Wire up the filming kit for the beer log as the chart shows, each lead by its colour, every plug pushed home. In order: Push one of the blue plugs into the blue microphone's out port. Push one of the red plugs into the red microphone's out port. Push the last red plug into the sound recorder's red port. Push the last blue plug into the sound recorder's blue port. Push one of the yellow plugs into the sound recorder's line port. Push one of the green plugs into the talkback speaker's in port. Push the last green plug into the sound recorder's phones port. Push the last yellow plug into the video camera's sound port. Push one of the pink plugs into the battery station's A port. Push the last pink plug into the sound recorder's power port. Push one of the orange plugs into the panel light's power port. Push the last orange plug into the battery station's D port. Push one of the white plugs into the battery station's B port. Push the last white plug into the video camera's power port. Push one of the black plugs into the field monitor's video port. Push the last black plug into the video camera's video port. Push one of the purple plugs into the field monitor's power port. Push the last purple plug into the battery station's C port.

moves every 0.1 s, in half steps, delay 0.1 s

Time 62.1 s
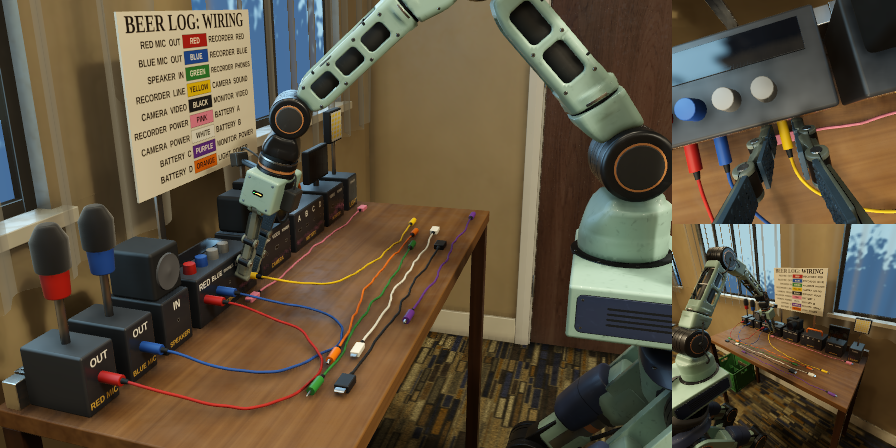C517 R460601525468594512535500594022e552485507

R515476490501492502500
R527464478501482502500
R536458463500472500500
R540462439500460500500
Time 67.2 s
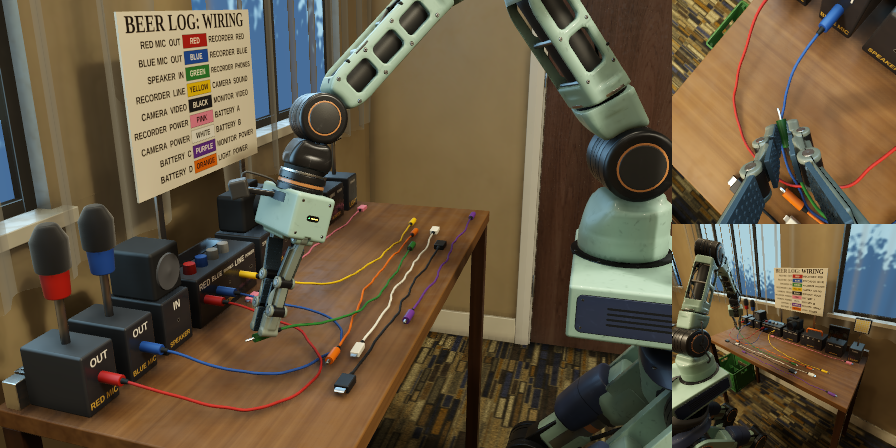C517 R474597460471594482448500585010e559479499

R456502534501562502500
R458502533503560501500
R456502534502560499500
R455506530501556502500
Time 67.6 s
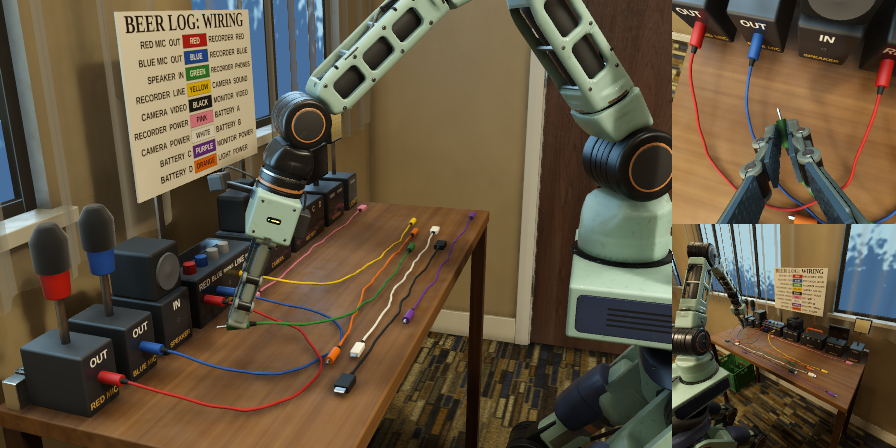C517 R464597468466594497492500600010e557482488

R454510529501548502500
R458512524503538501500
R464512522500530500500
R472512516500518500500
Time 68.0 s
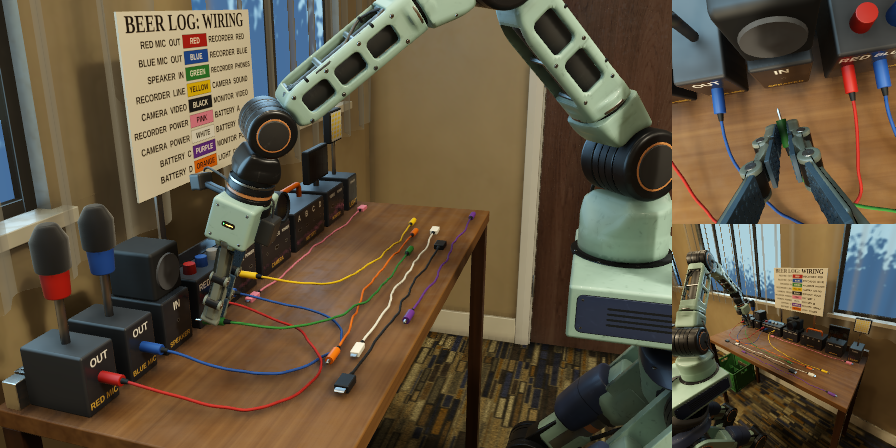C517 R454598474467594510529499596010e551489480

R481510511501510502500
R489506505
hold
hold
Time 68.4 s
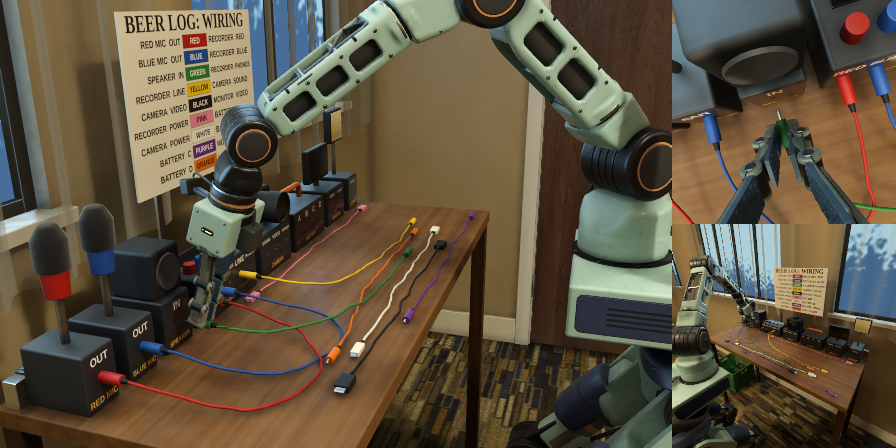C517 R450600476468594514538500592010e547493478

hold
R499500503
R496500506
R494500507
R493502508
